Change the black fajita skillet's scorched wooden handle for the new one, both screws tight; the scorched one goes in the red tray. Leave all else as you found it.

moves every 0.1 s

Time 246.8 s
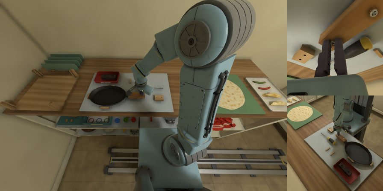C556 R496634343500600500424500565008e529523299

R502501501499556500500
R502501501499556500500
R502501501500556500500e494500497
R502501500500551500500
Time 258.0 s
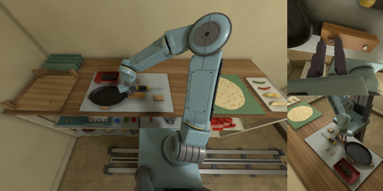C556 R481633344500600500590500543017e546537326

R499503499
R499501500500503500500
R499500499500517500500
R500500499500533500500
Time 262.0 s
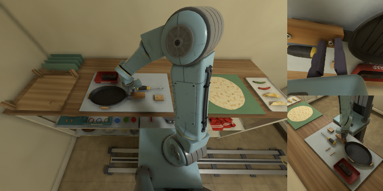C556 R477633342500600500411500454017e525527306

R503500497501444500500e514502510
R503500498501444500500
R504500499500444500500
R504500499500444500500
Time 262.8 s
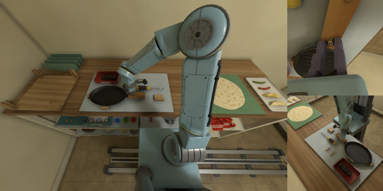C556 R480633342500600500549500413017e536530315

R502500502500446501500
R502501503500447500500
R501500504500448500500
R501500504500448500500
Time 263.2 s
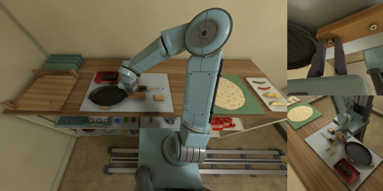C556 R481633343500600500599500487017e543533321

R500501503500453500500
R498502503500460500500
R498501502500476500500e506508510
hold
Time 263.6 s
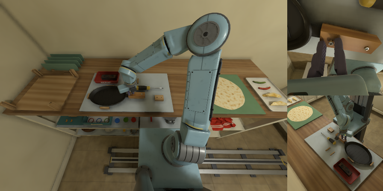C556 R481634344500600500591500543017e546537326

hold
hold
R499500500500500500483
R498500499500503500500
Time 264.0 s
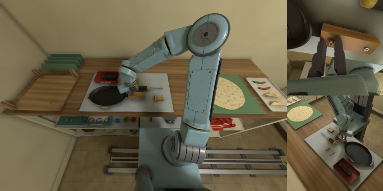C556 R481634344500600500590500543013e546537327

R499501499500517500500
R500501499500533500500
R500501498500545500500
R500501498500551500500
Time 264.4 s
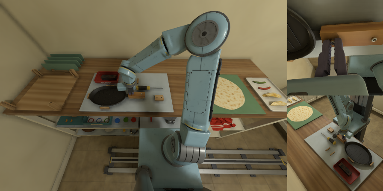C556 R480633343500600500600500501007e543535323

R500501498500554500500
R500501498500555500500
R499501498499556500500
R499501498499556499500
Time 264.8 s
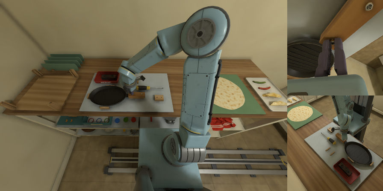C556 R480633343499600500567501426007e537530317

R499502499500555499500
R498502499500557499500
R498502499499556500500
R498502500499556500500
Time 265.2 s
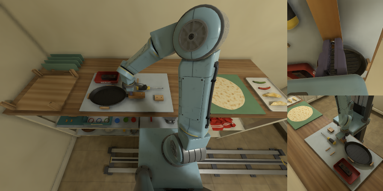C556 R479633343499600500490500401007e531528311

R498502500499556499500e489498493
R498502500499555499500
R499502501499555500500
R499502501500556500500
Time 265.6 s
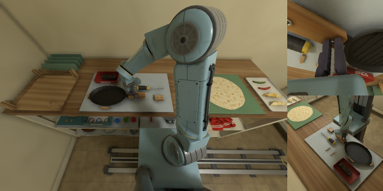C556 R479633343500600500419500442007e526527307

R499502501499556500500
R499502501499555500500
R500502501499557500500
R500502501499556500500
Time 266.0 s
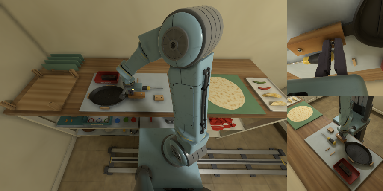C556 R478633344500600501403499524007e521526303

R501503501499556500500
R501503501499555500500
R501503501499554500500
R501503500499549500500
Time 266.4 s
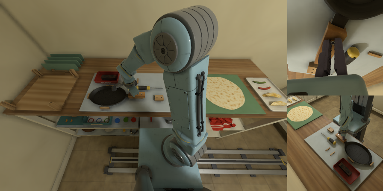C556 R479633344500600500453500588007e517526300

R501503500500543500510
R500502500500525500500
R500502501499507500500
R499501502500486500500
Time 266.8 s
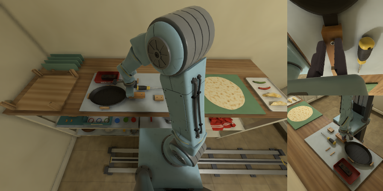C556 R479633345500600500492500600017e515526298

R497500502500467500500
R497499500500453500500
R497500499500446500500e511501511
R497500498500443500500
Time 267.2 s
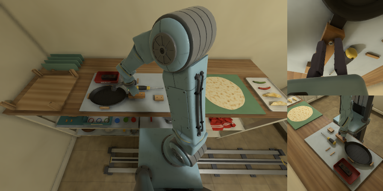C556 R478633345500600500442500581017e518526301

R498500497500441500500
R498500495500441500500
R499500495501441500500
R501500496501442500500
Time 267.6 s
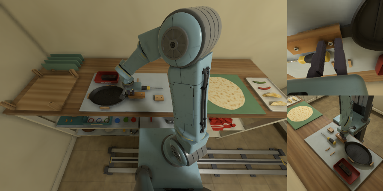C556 R477633343500600500400500494017e523526304

R502500496500444500500
R502500497500444500500
R502500497500445500500
R503500497500445500500
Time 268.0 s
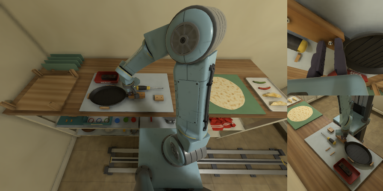C556 R478633342500600500439500421017e527527308

R504500499500444500500
R504500500501444500500e516503512
R504500500501444500500e516504513
R505500501500445500500e515505512
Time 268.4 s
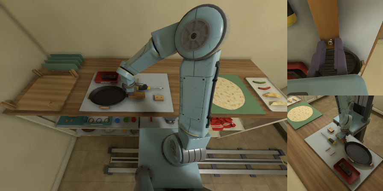C556 R480633341500600501519501402017e534528313

R504500501500445500500
R503500502500445500500
R503500503500445500500
R502501504500446500500
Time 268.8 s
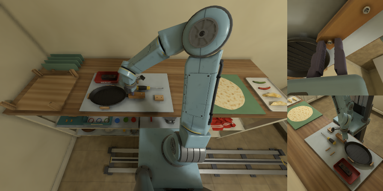C556 R481633342500600500586500449017e540531318

R501500504500447500500
R500500504500447500500
R499501503500453500500
R498502502500460500500
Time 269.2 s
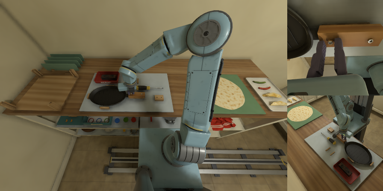C556 R481633344500600500599500515017e545535324

R499501501500477500500
R500501501499492500500
R500500500
hold
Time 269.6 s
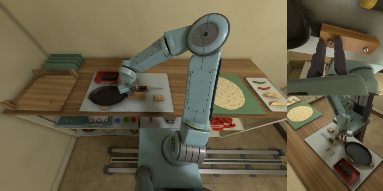C556 R481634344500600500590500544017e546537326

R499499500501501500483
R498500500
R497500500500503500500
R498500500500517500500
